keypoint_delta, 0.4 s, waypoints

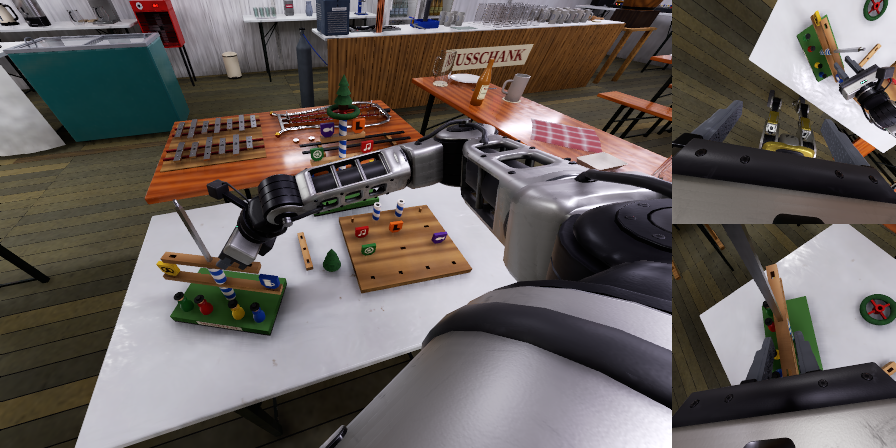R -216 398 307, -65 76 8, 12 0 99, 29. L -306 96 119, 0 100 0, 79 0 61, 110. Base. Head -38 45. Camera 597, 0 71 71, 100 0 0

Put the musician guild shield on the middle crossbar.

R554471544524517487519517496 L500500500 B500500500
